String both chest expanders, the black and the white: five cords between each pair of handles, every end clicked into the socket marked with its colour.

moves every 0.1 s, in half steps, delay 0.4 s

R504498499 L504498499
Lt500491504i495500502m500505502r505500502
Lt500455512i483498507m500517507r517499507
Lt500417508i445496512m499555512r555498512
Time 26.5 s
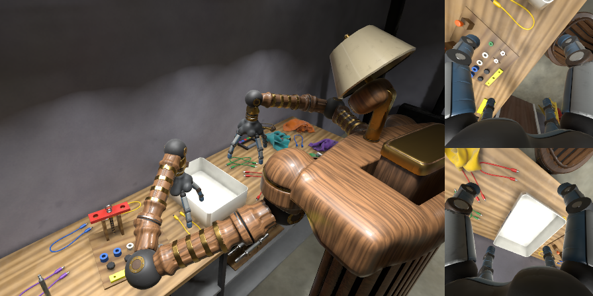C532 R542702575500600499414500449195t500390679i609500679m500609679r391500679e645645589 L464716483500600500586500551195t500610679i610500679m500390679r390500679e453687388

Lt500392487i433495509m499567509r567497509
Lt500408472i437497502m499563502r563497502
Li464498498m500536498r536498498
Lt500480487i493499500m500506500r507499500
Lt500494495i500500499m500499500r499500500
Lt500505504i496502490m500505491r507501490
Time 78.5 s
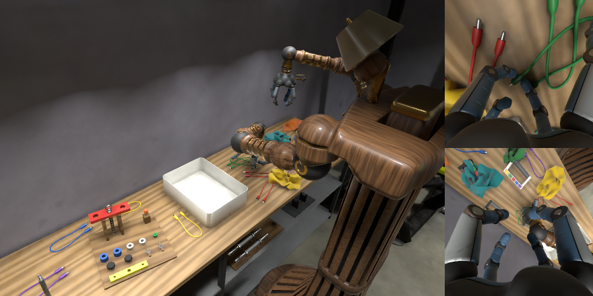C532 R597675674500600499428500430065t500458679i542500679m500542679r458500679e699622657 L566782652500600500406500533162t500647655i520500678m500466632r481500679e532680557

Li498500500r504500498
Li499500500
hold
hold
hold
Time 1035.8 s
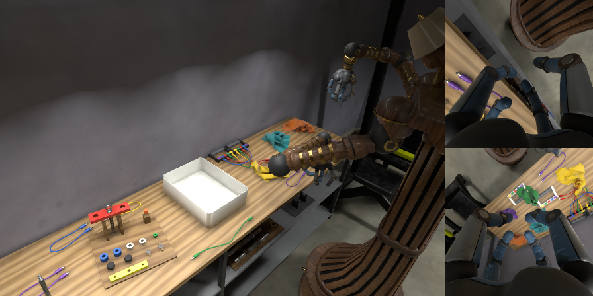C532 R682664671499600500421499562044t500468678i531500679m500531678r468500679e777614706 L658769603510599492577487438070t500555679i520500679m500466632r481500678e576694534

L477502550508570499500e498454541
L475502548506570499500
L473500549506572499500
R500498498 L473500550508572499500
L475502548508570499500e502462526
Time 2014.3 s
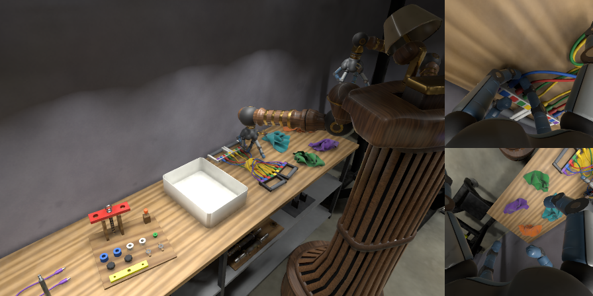C532 R698654691500600500431500572163t500352655i579501679m500535632r420500679e798606675 L557782697496600496570500429163t500649655i511505678m500466632r489505679e544669606

L489498508
hold
hold
L487498506
L483498507
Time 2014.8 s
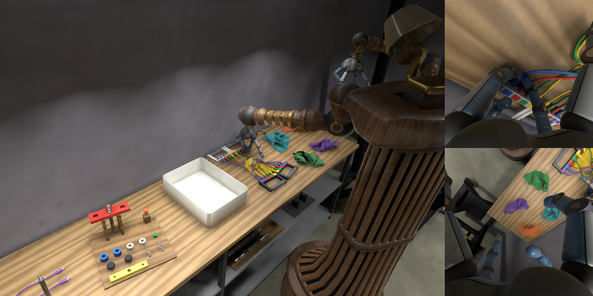C532 R698654691500600500431500572163t500352655i579501679m500535632r420500679e798606675 L556782699496600495570499429163t500649655i511509678m500466632r489509679e545670607

L483498509
L486500512
L485500510
L485500508
L485500508502500502500
hold
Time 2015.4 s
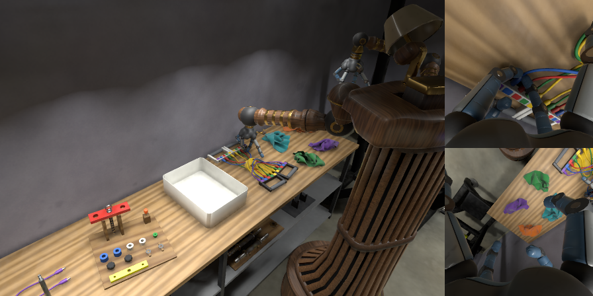C532 R698654691500600500431500572163t500352655i579501679m500535632r420500679e798606675 L555781699496600495570500429163t500649655i511510678m500466632r489510678e545670607

hold
L485500506
L481500507
L481500509e508498513
L483500511
L483500511
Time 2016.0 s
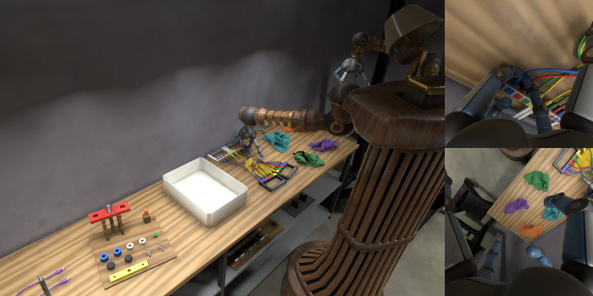C532 R698654691499600500431500572163t500352655i579501679m500535632r420500679e798606675 L555782700496600495570499429163t500649655i511511678m500466632r489511678e546670608

L481502509
hold
L483500509
hold
hold
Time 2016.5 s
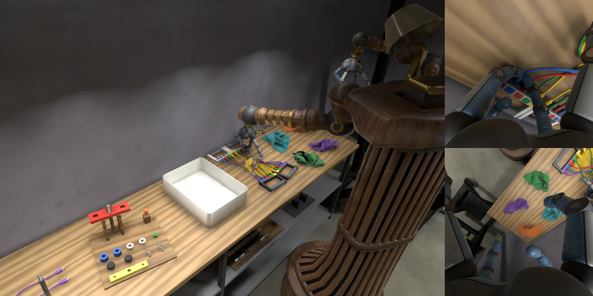C532 R698654691499600500431500572163t500352655i579501679m500535632r420500679e798606676 L554782700496600495570499429163t500649655i512513678m500466632r489513678e546670609

L494500501
L503498493
L510498488
L514498486
L511498490
hold
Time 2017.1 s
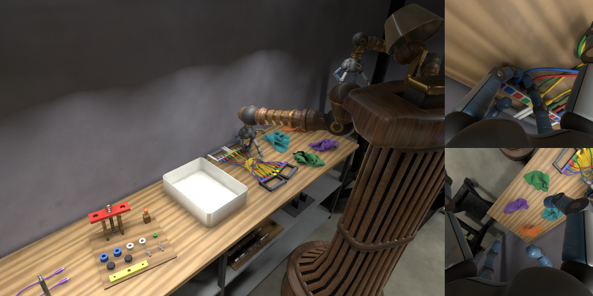C532 R698654692500600500431500572163t500352655i579501679m500535632r420500679e798606676 L555781700496600495570499429163t500649655i512508678m500466632r489509678e545669608

L502498498500502500500r517498490
Li483500490
hold
Li507500501r496500500
Li508500501r493500501
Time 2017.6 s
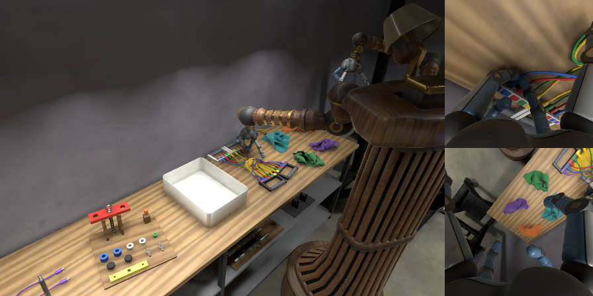C532 R697654692500600500431500572163t500352655i579501679m500535632r420500679e798606676 L557781698495600496570500428163t500649655i511500679m500466632r489501679e544669606

Li508500501r492500501
Li506500500r492499501
Li500500499r494499502
Li498500499r497499502
Li497500500r504498501
Lr508498499
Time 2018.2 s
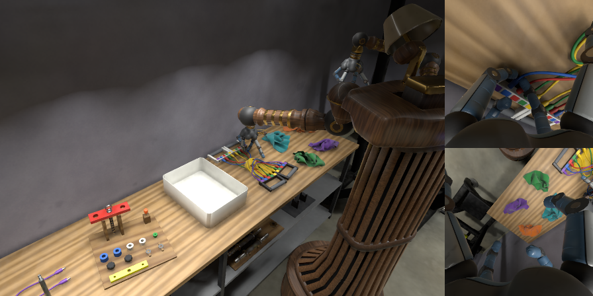C532 R697654692500600500431500572163t500352655i579501679m500535632r420500679e799606675 L557781698495600496569500428163t500649655i518500679m500466632r486501678e544669606

Lr508498499
Lr508498498
Lr506499498
Lr502499498
Lr496499500
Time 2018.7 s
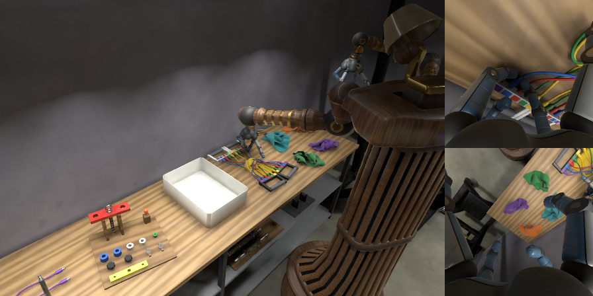C532 R698654692500600500431500572163t500352655i579501679m500535632r420500679e799606675 L557781698495600496569500428163t500649655i517500679m500466632r486500679e544669606

Lr492500501
L506498497r492500501
L507498493r491500502
L507498491r492501503
L507496491r495501503
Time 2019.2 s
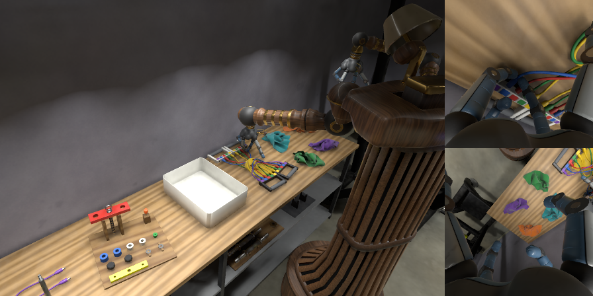C532 R697654692500600500431500572163t500352655i579501679m500535632r420500679e799606675 L557781698495600496569500428163t500649655i517500679m500466632r490500678e544669606

Lr501501502
Lr504500500
Lr504500499
Lr503499498
L502498498
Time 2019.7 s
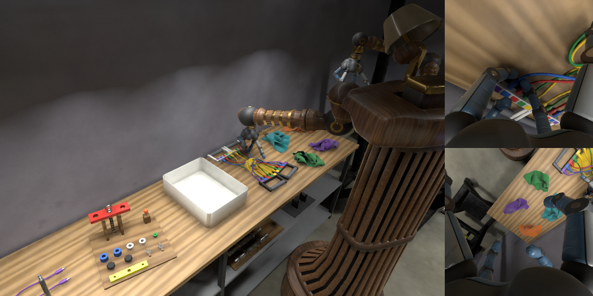C532 R697654692500600500431500572163t500352655i579501679m500535632r420500679e799606675 L558781697495600496569500428163t500649655i517500679m500466632r481500680e543669605

Li501500500
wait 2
L502486498e501488506
L502470498
L505450495
L509434491
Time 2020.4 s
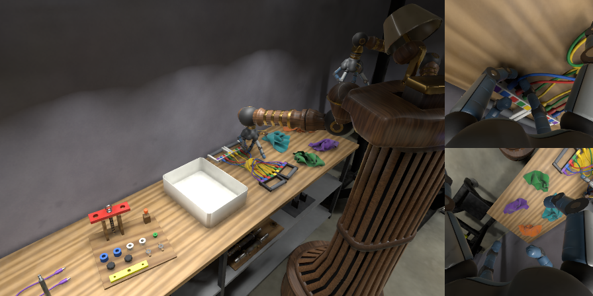C532 R697654692500600500431500572163t500352655i579501679m500535632r420500679e799606675 L558781696495600496569500428163t500649655i517500679m500466632r485500679e543669605

L508420483500502500500e484458488
L508414473500508500500e479446479
L498420458500520498500e475452467
L488430445498530498500e470456450
L480442436498536498500e472462446
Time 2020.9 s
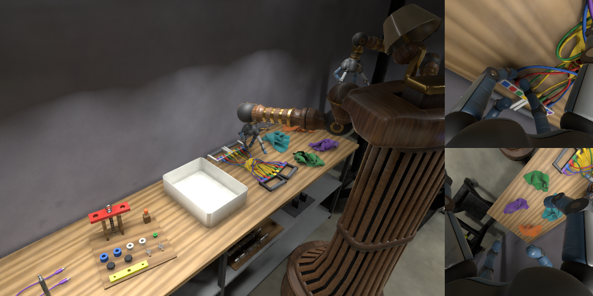C532 R697654692500600500431500572163t500352655i579501679m500535632r420500679e799606675 L559769695495600496569501428163t500649655i518500679m500466632r485500679e541663603

L480452434498538498500e476470445
L478454436497538496500e477470441
L478458436497538496500e479468442
L478456436498536498500
L479452438498536498500
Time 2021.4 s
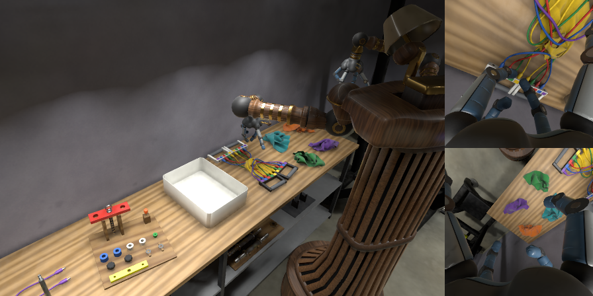C532 R697654691500600500431500572163t500352655i579501679m500535632r420500679e799606675 L556749680495600498546501411163t500649655i518500679m500466632r485500679e531646586

L478454436498538498500
L480456436500538498500
L481456438500536498500e493470436
L479454438498536498500e498462444
L479454438498536498500
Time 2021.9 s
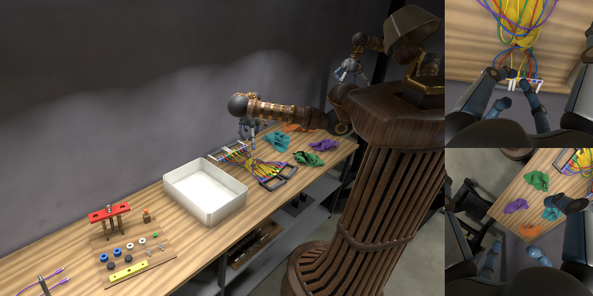C532 R697654692500600500431500572163t500352655i579501679m500535632r420500679e798606675 L551738665496600499515500401163t500649655i518500679m500466632r485500679e526639571

L480454436498536498500
L480454436498538498500
L481456438498538498500
L481456438498536498500e507476440
L481454438500536498500e511472438
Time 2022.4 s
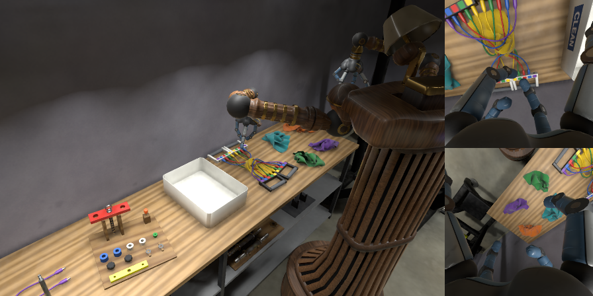C532 R697654692500600500431500572163t500352655i579501679m500535632r420500679e798607675 L544726648497600500479500402163t500649655i518500679m500466632r485500679e524629550

L481456438500536498500
L483458442498534498500
L485468456498526498500
L492478471498516498500
L498490486498508500500
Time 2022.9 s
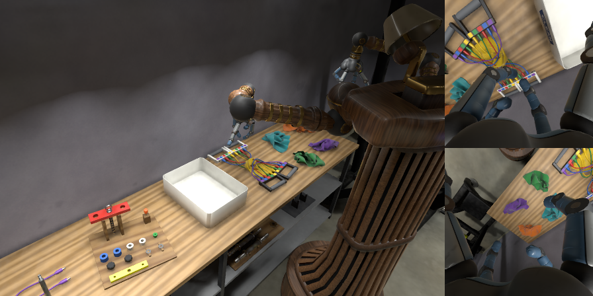C532 R697654691500600500431500572163t500352655i579501679m500535632r420500679e798606676 L538712629499600501442500419163t500649655i518500679m500466632r485500679e528621526

L501496496500502500500
hold
hold
hold
hold
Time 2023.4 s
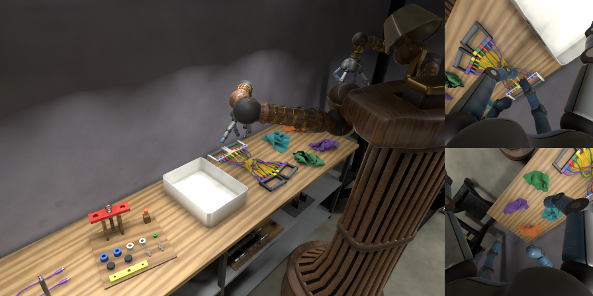C532 R697654691500600500431500572163t500352655i579501679m500535632r420500679e798606676 L535707622500600500430500428163t500649655i518500679m500466632r485500679e530620519

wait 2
B499502500
B497506500
B495510500
B493513500
B491517500
B489522500
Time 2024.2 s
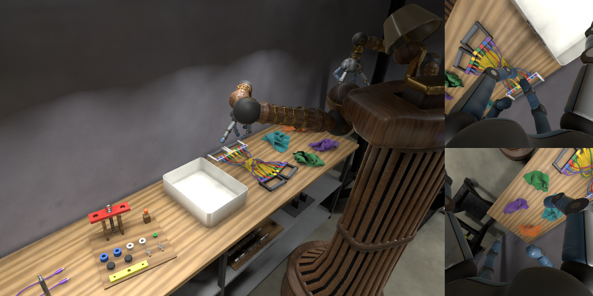C532 R697654691500600500431500572163t500352655i579501679m500535632r420500679e798606675 L535707622500600500431500428163t500649655i518500679m500466632r485500679e529620518

B487526500
B485529500
B483532500
B482535500
B480538501
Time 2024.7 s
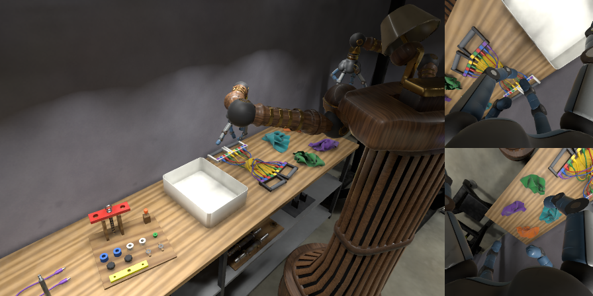C532 R691654685499600500431500572163t500352655i579501679m500535632r420500679e791606669 L529707615500600500431500428163t500649655i518500679m500466632r485500679e523620512

B478542501
B477545500
B476548500
B474550501
B472552501
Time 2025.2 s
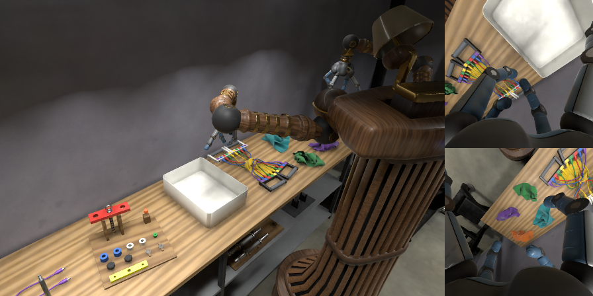C532 R673654669500600500431500572163t500352655i579501679m500535632r420500679e772606651 L511707599500600500431500428163t500649655i518500679m500466632r485500679e504620493

B471554500
B471557500
B470558500
B469560501
B468561501
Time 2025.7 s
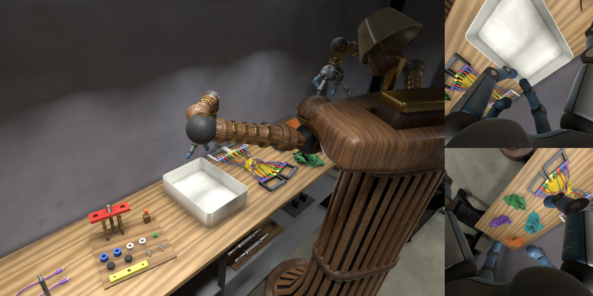C532 R652654650500600500431500572163t500352655i579501679m500535632r420500679e753606634 L491708580500600500431500427163t500649655i518500679m500466632r485500679e485620476

B468562500
B468563500
B467563501
B467563501
B467564500
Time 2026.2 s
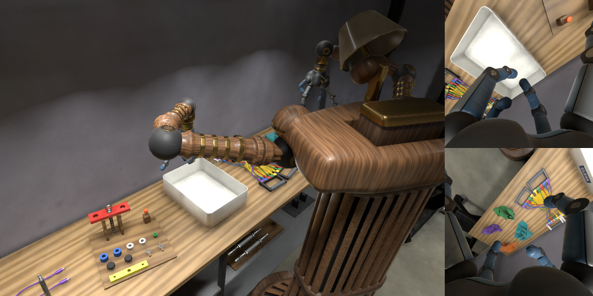C532 R625654625500600500431500572163t500352655i579501679m500535632r420500679e726606609 L464708554500600500431500427163t500649655i518500679m500466632r485500679e458620451

B467564500
B468563500
B468562501
B468561501
B469560500
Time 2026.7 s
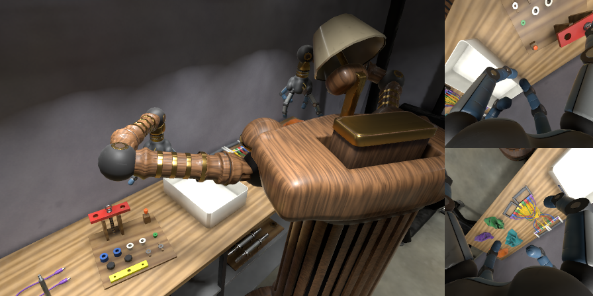C532 R593654595500600500431500572163t500352655i579501679m500535632r420500679e691606576 L432707524500600501431500427163t500649655i518500679m500466632r485500679e424620418

B470558500
B470557501
B471555501
B473553500
B474550500
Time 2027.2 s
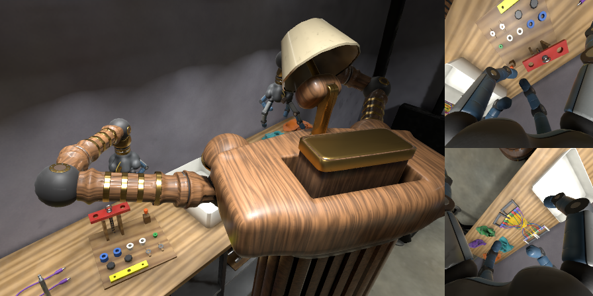C532 R568654571500600500431500572163t500352655i579501679m500535632r420500679e669606555 L406708500500600501431501427163t500649655i518500679m500466632r485500679e401620396

B475548500
B477545500
B478542500
B480539501
B481536501
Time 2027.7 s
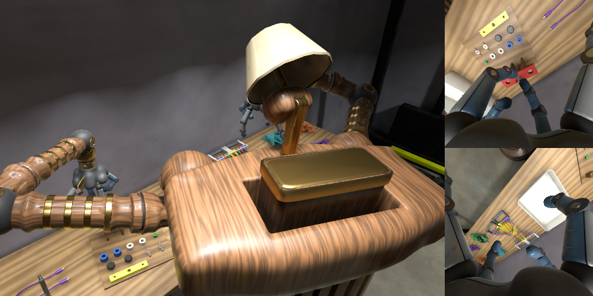C532 R543654547500600500430500572163t500352655i579501679m500535632r420500679e644606532 L381708476500600501432501427163t500649655i518500679m500466632r485500679e377620373

B483533500
B485529500
B487525500
B489522500
B491518500
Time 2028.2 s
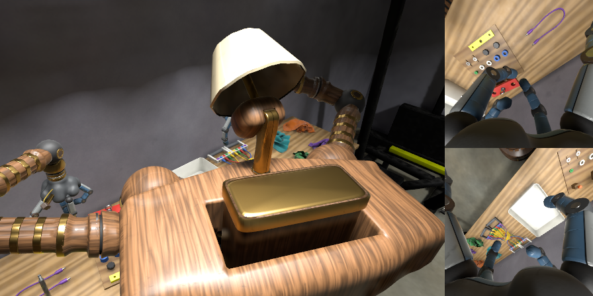C532 R524654529500600500430500572163t500352655i579501679m500535632r420500679e625606515 L362708458500600501432501427163t500649655i518500679m500466632r485500679e358620355

B493514500
B494510500
B496507500
hold
hold
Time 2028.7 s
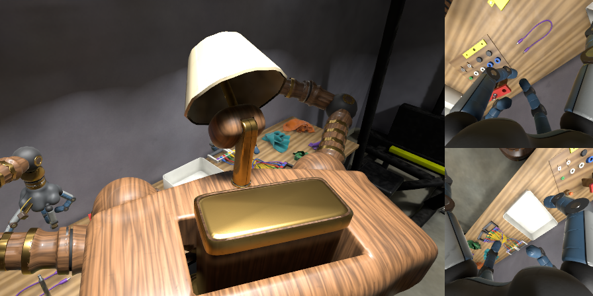C532 R513654519500600500430500572163t500352655i579501679m500535632r420500679e614606504 L351708448500600501432501427163t500649655i518500679m500466632r485500679e347620344

hold
hold
hold
hold
Le499490510
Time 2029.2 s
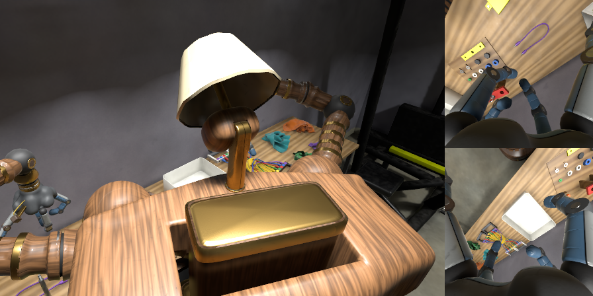C532 R510654516500600500430500572163t500352655i579501679m500535632r420500679e612606501 L349707445500600501432501427163t500649655i518500679m500466632r485500679e344620342

Le504466514
Le509448517
Le511446519
L504496499e511448521
Le511450521
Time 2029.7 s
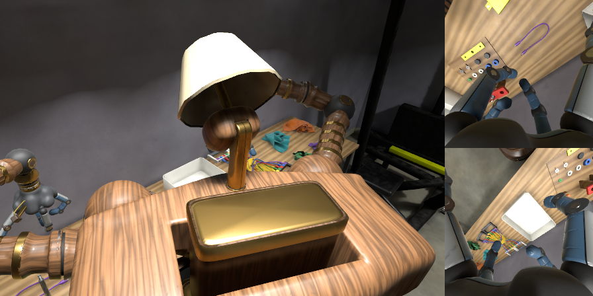C532 R510654516500600500430500572163t500352655i579501679m500535632r420500679e611606502 L349708445500600500432500427163t500649655i518500679m500466632r485500679e345619342

Le513450522
hold
Le502490512
hold
hold
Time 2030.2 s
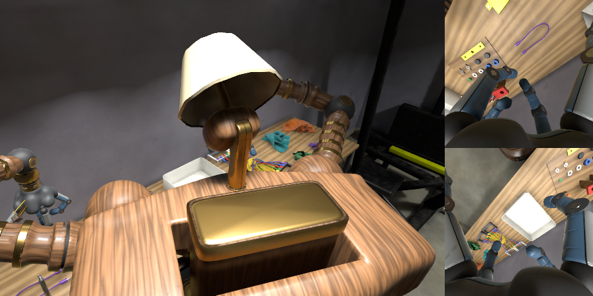C532 R510654517500600500430500572163t500352655i579501679m500535632r420500679e612606502 L349707445500600500432500427163t500649655i518500679m500466632r485500679e348604346

hold
L504508497e492518503
L506524497500502500500e484540500
L506546497500504500500e476564504
L506564497500504500500e477562509
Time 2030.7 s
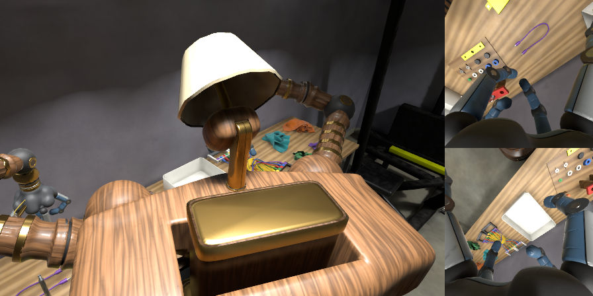C532 R510654516500600500430500572163t500352655i579501679m500535632r420500679e611606502 L349707445500600500432500427163t500649655i518500679m500466632r485500679e349599347

L506578497500504502500e480554517
L506584499500506502500e481552521
L508584499500506502500e483552519
L508584497500506502500e485556520
L508586497500506500500e485558522
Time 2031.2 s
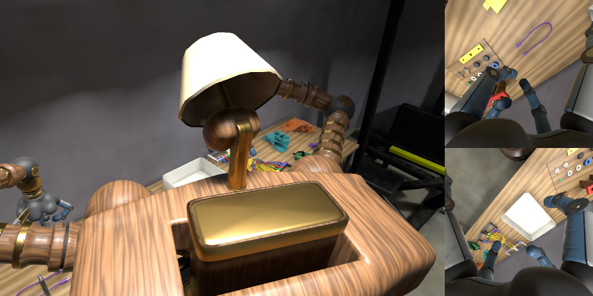C532 R510654516500600500430500572163t500352655i579501679m500535632r420500679e611606502 L350718445501600500430501429163t500649655i518500679m500466632r485500679e346610347

L508586497502504500500e488558518
L508586497500504502500
L508584497500506502500
R504498499 L506576497500506502500
L506570497500504502500e495548519
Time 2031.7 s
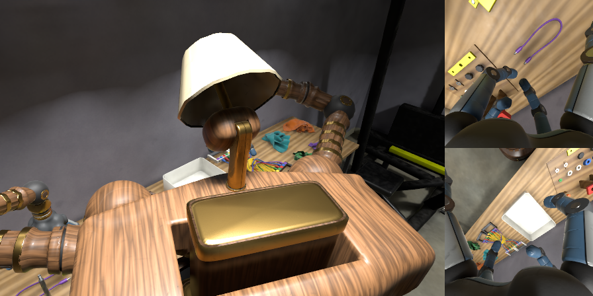C532 R510654517500600500430500572163t500352655i579501679m500535632r420500679e612606502 L351742445501600500426500433163t500649655i518500679m500466632r485500679e341625351

L506550497e496532517
L506530497500502502500
L504512497
hold
hold
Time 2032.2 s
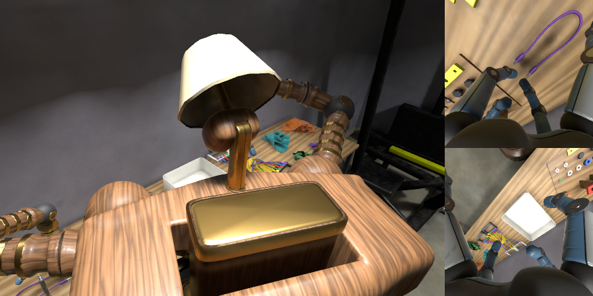C532 R510654517500600500430500572163t500352655i579501679m500535632r420500679e612606501 L352765444500600500423500436163t500649655i518500679m500466632r485500679e339641356

hold
hold
hold
hold
Li502500500r495500500
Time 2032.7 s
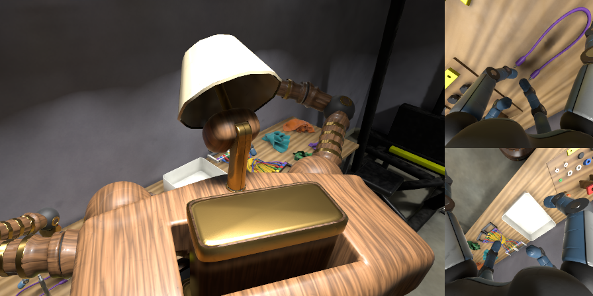C532 R510654517500600500430500572163t500352655i579501679m500535632r420500679e612607501 L352770444500600500422500437163t500649655i518500679m500466632r485500679e339644357

hold
hold
hold
hold
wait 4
L499508492
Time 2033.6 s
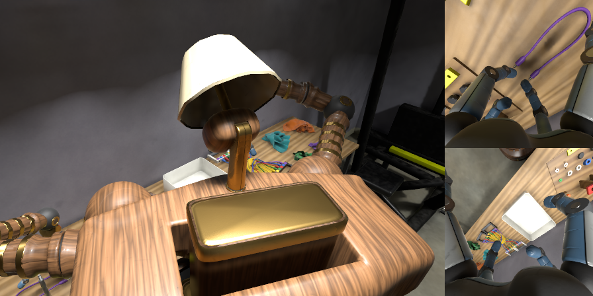C532 R510654517500600500430500572163t500352655i579501679m500535632r420500679e611607501 L352770444500600500422500437163t500649655i519500679m500466632r480500679e339644357

L496518484502498500500
L492528475
L490536471
L493538477500498500500
L498532486
L501524494
L502514498
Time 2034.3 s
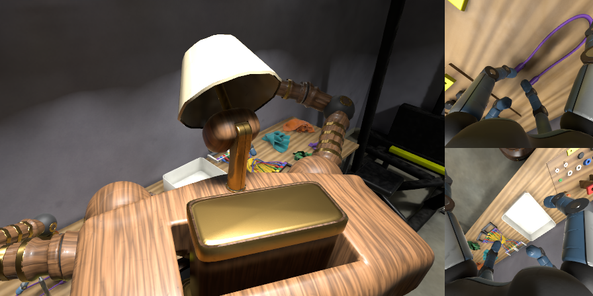C532 R510654517500600500430500572163t500352655i579501679m500535632r420500679e611607501 L351775440500600500423500436163t500649655i519500679m500466632r480500679e340646354

hold
hold
Li502501501r499500501
Lr498500501
Li503501502
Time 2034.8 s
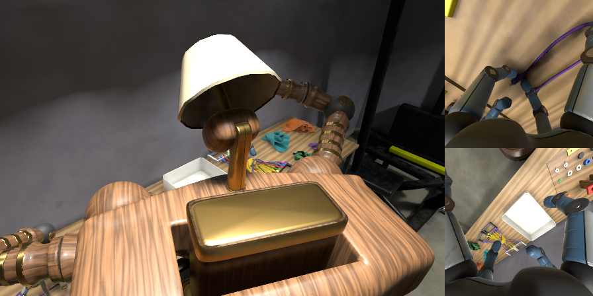C532 R510654517500600500430500572163t500352655i579501679m500535632r420500679e611607501 L350782438500600500423500436163t500649655i519500679m500466632r481500679e340652352

Lr497500501
Li504501502r496500501
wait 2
L502498498500502500500
L501494496500504500500
L501496496i501500500r502500500
L502500498i498499499
Li497499498
Li496499498
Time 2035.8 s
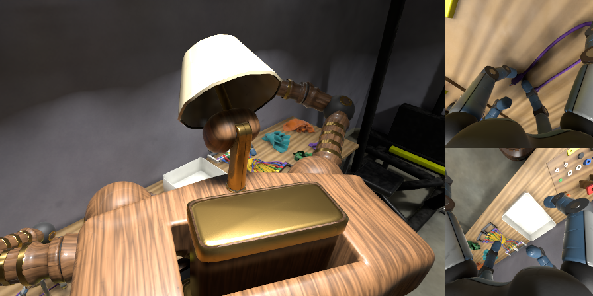C532 R510654517500600500430500572163t500352655i579501679m500535632r420500679e611607502 L350782438500600500423500436163t500649655i520500679m500466632r478500679e340652352

Li498500499
Li500500501
Li502500501
hold
hold
